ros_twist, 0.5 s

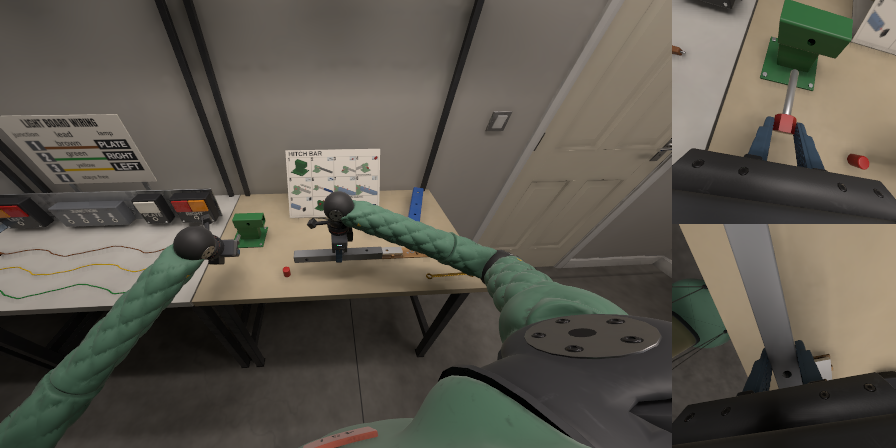R 609 -242 80, -1 -1 -100, 94 -33 0, 31. L 739 96 103, 54 -20 -82, -33 -94 0, 29. Camera 141 -34 677, 69 -29 -66, -39 -92 0

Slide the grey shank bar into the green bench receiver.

right_twist: {linear: {x: 0.228, y: 0.040, z: 0.053}, angular: {x: 0.00, y: 0.00, z: 0.00}}
right_gripper: {position: 0.022}
left_twist: {linear: {x: 0.068, y: -0.060, z: -0.008}, angular: {x: -0.01, y: -0.05, z: 0.00}}
left_gripper: {position: 0.019}
